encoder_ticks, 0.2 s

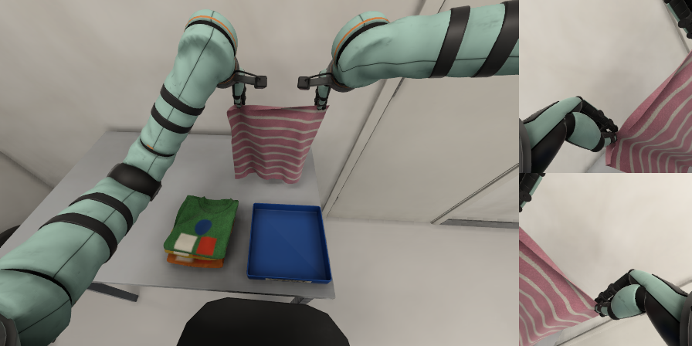R joints 117 57 -98 105 88 -75 104, 569 -106 337, 18 0 -98, 98 -1 18, 0, tips 13 37 104, 20 42 106, 4 35 104. L joints 67 21 -19 102 73 -140 93, 569 94 337, 17 0 -98, -98 0 -17, 0, tips 13 -33 104, 21 -41 105, 4 -40 105. Torso joints 272. Base. Camera 124 6 595, 64 6 -77, 8 -100 -1
3384,2693,937,3238,3044,1199,3235,0,13,37,104,20,42,106,4,35,104,2811,2291,1826,3208,2877,459,3101,0,13,-33,104,21,-41,105,4,-40,105,272,0,0,2048

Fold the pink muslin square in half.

3354,2667,943,3174,3014,1229,3200,0,14,51,99,16,31,101,4,34,103,2819,2301,1809,3148,2796,579,3015,0,14,-46,99,17,-31,101,4,-36,103,272,0,0,2048
